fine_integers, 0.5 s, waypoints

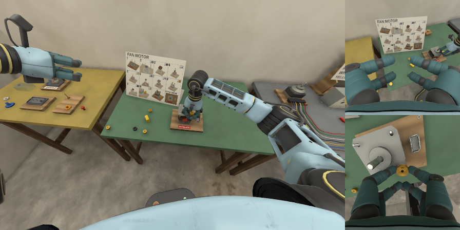R 488 -179 940, 0 -1 -100, -52 -85 1, 20, tips 19 -18 131, 19 18 131, -19 7 127, -19 -7 127. L 524 224 1237, 67 -47 -57, -58 -82 0, 24, tips 19 20 109, 19 -20 109, -19 -20 109, -19 20 109. Base. Camera 129 -13 1441, 60 -10 -79, -17 -99 0
48796,-17949,93965,30186,-8455,30,2031,1906,-1838,13050,1857,1812,13071,-1857,716,12705,-1857,-707,12726,52369,22426,123717,24398,-7741,12747,2391,1857,2016,10897,1857,-1995,10924,-1857,-2037,10887,-1857,2048,10879,0,0,0

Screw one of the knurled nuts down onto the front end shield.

48656,-19591,93966,30380,7853,-85,2660,1910,-1955,13047,1857,2112,13071,-1857,1016,12705,-1857,-1007,12726,52293,22482,123736,24401,-7739,12732,2391,1857,2044,10889,1857,-2003,10915,-1857,-2011,10873,-1857,2055,10869,10,-12,2
